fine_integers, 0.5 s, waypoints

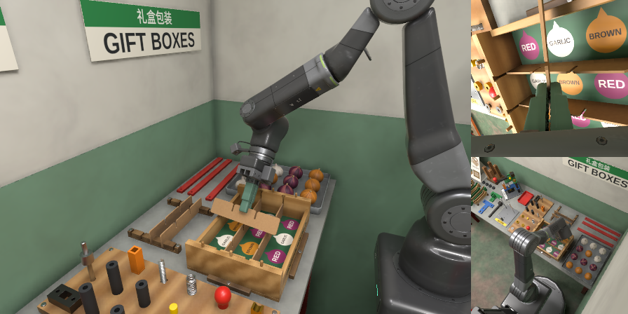R 500 71 97, 8 59 -80, -20 -78 -59, 2. Base. Camera 291 637 499, 35 -85 -40, -92 -38 0
49954,7094,9692,-24898,2872,-206,223,0,0,0

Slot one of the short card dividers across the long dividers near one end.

48113,6720,8123,-24394,520,-231,2423,2,48,0
